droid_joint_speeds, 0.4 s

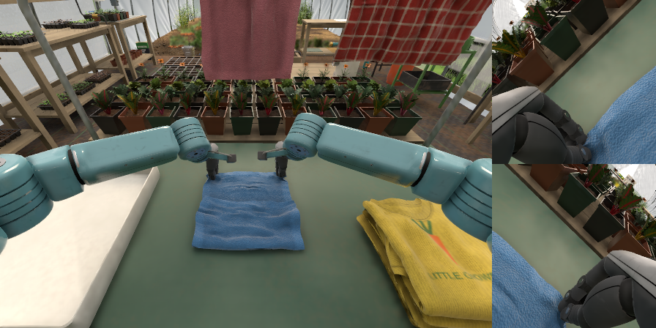R joints 93 24 -84 82 48 -71 63, 665 -104 29, 0 0 -100, 100 0 0, 0, tips 15 45 124, 22 49 125, 6 46 125. L joints 95 23 -89 79 49 -67 65, 673 100 18, 1 0 -100, -100 0 -1, 0, tips 16 -37 124, 22 -51 125, 6 -50 125. Torso joints 187. Base. Head 0 40. Camera 206 0 449, 77 0 -64, 0 -100 0

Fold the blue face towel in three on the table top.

[0.03, 0.00, 0.01, 0.03, 0.01, -0.05, 0.00, 0.87, -0.010, -0.111, 0.040, 0.008, 0.086, 0.027, 0.000, 0.065, 0.013, 0.00, 0.00, 0.00, 0.00, 0.00, 0.00, 0.00, 1.00, 0.000, 0.000, 0.000, 0.000, 0.000, 0.000, 0.000, 0.000, 0.000, 0.000, 0.000, 0.000, 0.000, 0.00, 0.00]
